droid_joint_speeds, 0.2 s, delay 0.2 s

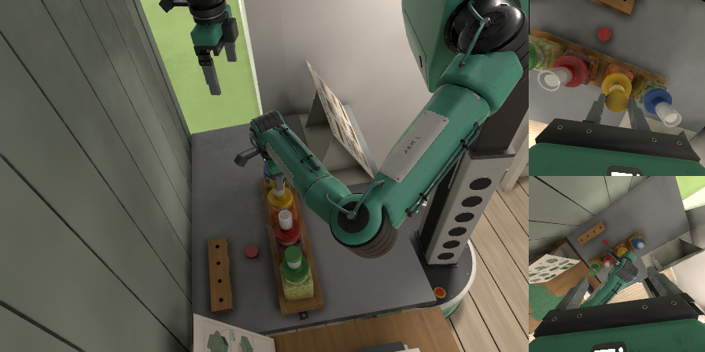R joints 120 -14 -110 56 129 -86 75, 593 187 613, 0 0 -100, -20 -98 0, 110. L joints 55 41 -77 106 62 -86 -98, 519 175 228, 0 -1 -100, 32 -95 1, 42. Torso joints 888. Base. Camera 431 874 1062, 11 -65 -75, -99 -2 -13

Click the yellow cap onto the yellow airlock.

[0.00, 0.00, 0.00, 0.00, 0.00, 0.00, 0.00, 0.00, -0.01, 0.00, -0.01, 0.01, -0.01, 0.00, 0.02, 0.71, 0.000, 0.000, 0.000, 0.00]
